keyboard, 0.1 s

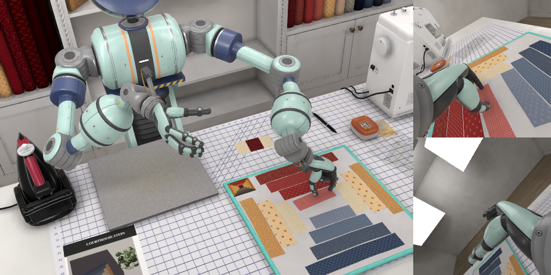R -58 711 898, 98 11 -15, -16 11 -98, 96, tips 15 -12 123, 21 106 124, 4 106 125, -13 107 122. L 286 1077 1023, 6 99 -14, -93 0 -38, 22, tips 15 -21 124, 15 -72 125, 6 -44 74, -10 -40 66. Camera 1106, -4 64 77, 100 7 0

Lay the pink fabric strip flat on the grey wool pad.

L> f3 x1
